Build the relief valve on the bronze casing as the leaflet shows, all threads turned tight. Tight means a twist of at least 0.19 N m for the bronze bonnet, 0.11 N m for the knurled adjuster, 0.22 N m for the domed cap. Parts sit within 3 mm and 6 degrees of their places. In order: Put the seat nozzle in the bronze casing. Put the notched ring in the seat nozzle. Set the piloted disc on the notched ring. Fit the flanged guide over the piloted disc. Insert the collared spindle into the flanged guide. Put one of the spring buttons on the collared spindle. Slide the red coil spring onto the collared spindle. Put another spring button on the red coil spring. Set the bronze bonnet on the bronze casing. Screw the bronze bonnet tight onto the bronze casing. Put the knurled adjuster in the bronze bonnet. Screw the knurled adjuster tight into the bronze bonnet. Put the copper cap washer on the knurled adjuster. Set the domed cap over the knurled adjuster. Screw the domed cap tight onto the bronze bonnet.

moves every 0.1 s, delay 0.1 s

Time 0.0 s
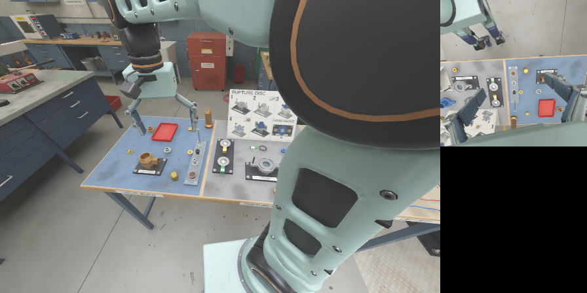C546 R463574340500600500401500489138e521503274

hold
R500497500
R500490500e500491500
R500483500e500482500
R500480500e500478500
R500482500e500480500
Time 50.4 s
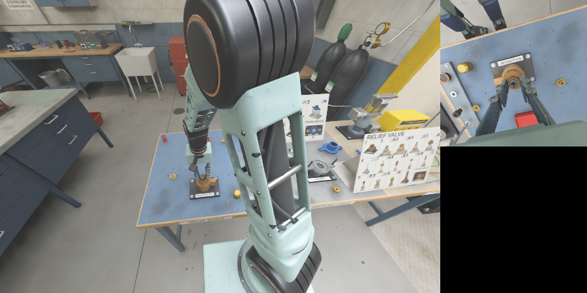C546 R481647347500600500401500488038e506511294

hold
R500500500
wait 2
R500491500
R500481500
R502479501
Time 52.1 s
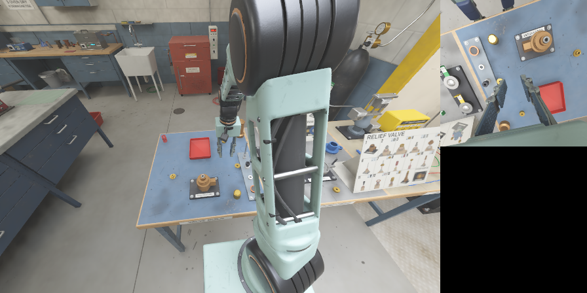C545 R513630372500600499400500493039e516511300

R539492532501502500500
R538494531500502500500
R536496532
R530501530501501499500
R524504525501502499500
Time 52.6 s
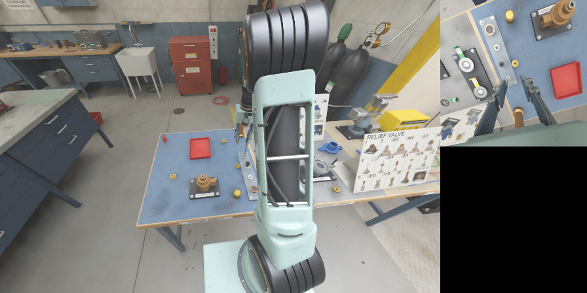C546 R532628389500600499400500496039e520517312

R516506518
R510506513
R504503506
R501501502
hold
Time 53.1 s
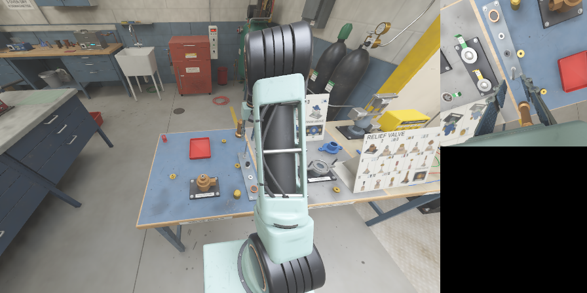C546 R537630395500600500400500497039e522521318

hold
hold
R500511499500500500485
R501522499
R501530500
R500532501
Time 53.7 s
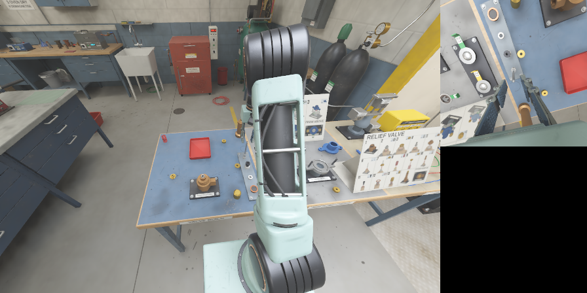C546 R538636395500600500400500497028e522523321

R500534500
R500531500
R500525500
R500518500
R500508499
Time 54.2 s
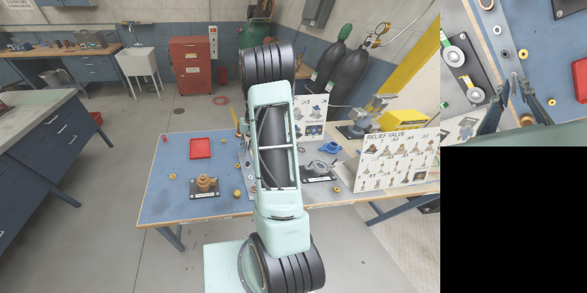C546 R538652395500600500400500497024e522529327

R500502500
hold
R500500500500500500476
hold
hold
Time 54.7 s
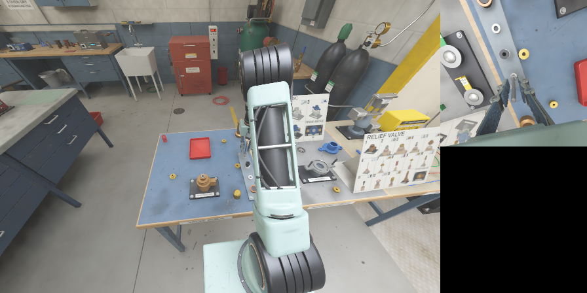C546 R538653395500600500400500497018e522529327

hold
hold
hold
hold
hold
R500491500
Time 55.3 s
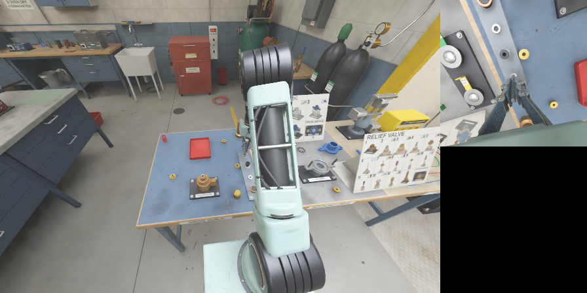C546 R538653395500600500400500497007e522529327

R500483500
R499479499
R497480497e496491490
R489481490e492488485
R479481482
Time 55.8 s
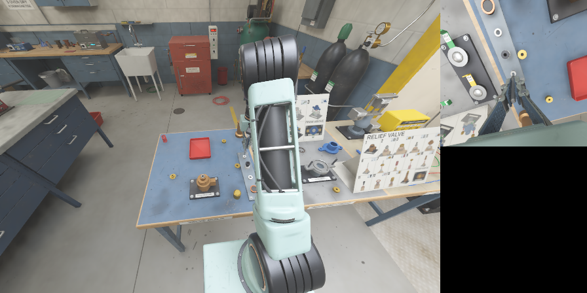C546 R535643393500600500400500497007e520524321

R471480474
R464479469
R462480467
R463480467
R462480466
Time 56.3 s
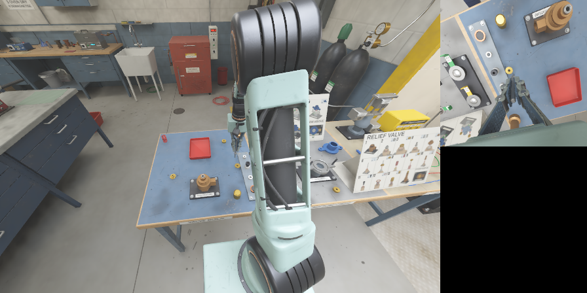C546 R517632377500600501400500497007e515513303

R462481467
R462482467
R462483467
R461486466
R461491467
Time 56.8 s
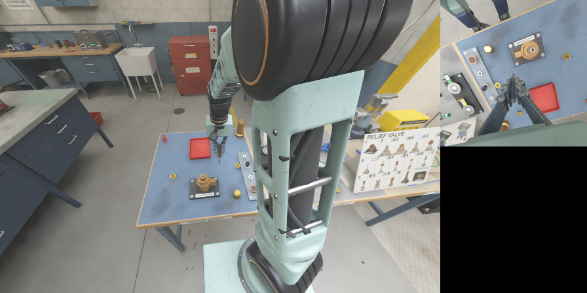C545 R496623359500600501400500497007e516507287

R464498471
R470503477
R478505483
R485504489
R493502495
